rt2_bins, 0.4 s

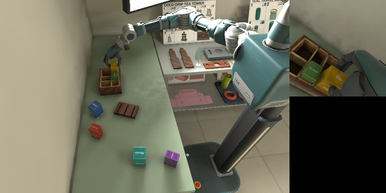R 599 -459 113, 1 1 -100, 100 -4 1, 35, tips 15 23 124, 23 73 125, 6 73 125, -10 42 57, -22 41 51. Base. Camera 544 430 787, -10 -66 -74, -99 15 0

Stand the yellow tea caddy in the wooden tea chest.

0 128 128 120 128 128 128 201 128 128 128 128 128 128 128 128 128 128 128 128 128 128 128 128 128 128
